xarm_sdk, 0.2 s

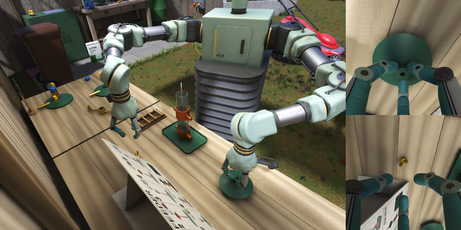R 597 -223 160, 0 0 -100, -70 71 0, 40, tips 0 -28 146, 24 14 147, -24 14 147. L 551 175 50, 0 0 -100, 84 54 0, 18, tips 0 15 146, 15 -9 146, -16 -9 146. Base. Camera 1000 211 663, -68 -41 -61, -47 88 -7
right.set_servo_cartesian([596.6, -222.9, 160.1, -179.8, 0.1, -135.2])
right.set_gripper_position(237)
right.move_thumb(0.0, -27.9, 146.4)
right.move_index(24.0, 14.0, 146.6)
right.move_middle(-24.1, 14.1, 146.5)
left.set_servo_cartesian([550.7, 174.9, 50.4, -179.9, 0.2, 122.6])
left.set_gripper_position(107)
left.move_thumb(0.0, 15.3, 146.3)
left.move_index(15.1, -8.8, 146.4)
left.move_middle(-15.7, -9.1, 146.0)
base.move(0.0, 0.0, 0.0)

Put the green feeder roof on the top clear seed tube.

right.set_servo_cartesian([596.3, -223.0, 160.4, -179.8, 0.1, -135.2])
right.set_gripper_position(240)
right.move_thumb(0.0, -28.4, 146.4)
right.move_index(24.3, 14.2, 146.7)
right.move_middle(-24.4, 14.3, 146.6)
left.set_servo_cartesian([546.9, 163.6, 110.3, -179.9, 0.5, 125.1])
left.set_gripper_position(18)
left.move_thumb(0.0, 5.6, 142.0)
left.move_index(1.3, -0.9, 139.3)
left.move_middle(-2.8, -2.1, 139.9)
base.move(-0.1, -0.1, 0.0)
